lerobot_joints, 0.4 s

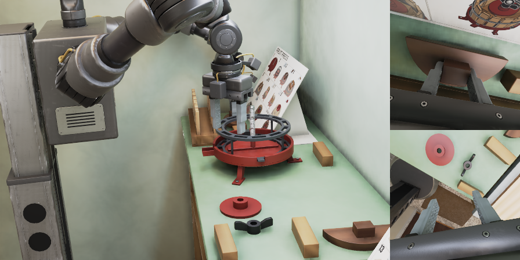R joints 139 48 -121 134 -74 27 -50, 391 -320 269, 0 0 -100, 65 -76 0, 60. L joints 99 42 -125 78 -63 12 -58, 578 424 43, 0 0 -100, -9 -100 0, 41. Torso joints 711. Base. Camera 141 -1444 676, 14 93 -34, 98 -17 -6
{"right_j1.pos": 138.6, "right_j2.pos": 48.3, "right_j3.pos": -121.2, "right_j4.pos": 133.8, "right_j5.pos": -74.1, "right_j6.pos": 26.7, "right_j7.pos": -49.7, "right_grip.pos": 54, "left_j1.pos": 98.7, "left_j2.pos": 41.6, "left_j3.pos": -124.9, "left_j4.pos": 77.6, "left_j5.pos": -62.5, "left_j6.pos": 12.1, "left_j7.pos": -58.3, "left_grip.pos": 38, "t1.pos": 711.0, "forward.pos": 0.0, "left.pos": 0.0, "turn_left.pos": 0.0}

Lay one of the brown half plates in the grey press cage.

{"right_j1.pos": 138.5, "right_j2.pos": 48.4, "right_j3.pos": -121.2, "right_j4.pos": 133.7, "right_j5.pos": -74.1, "right_j6.pos": 26.7, "right_j7.pos": -49.8, "right_grip.pos": 54, "left_j1.pos": 104.9, "left_j2.pos": 39.3, "left_j3.pos": -118.5, "left_j4.pos": 87.0, "left_j5.pos": -71.4, "left_j6.pos": 12.0, "left_j7.pos": -39.3, "left_grip.pos": 29, "t1.pos": 711.1, "forward.pos": 0.0, "left.pos": 0.0, "turn_left.pos": 0.0}
